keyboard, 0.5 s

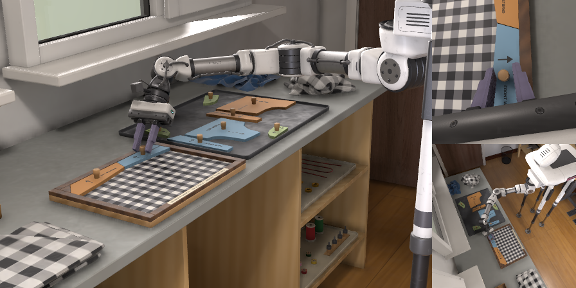R -207 626 1762, -25 76 -60, -93 0 38, 25. Base. Camera 670, -1 33 94, 100 3 0

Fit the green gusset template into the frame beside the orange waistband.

> r13 z3
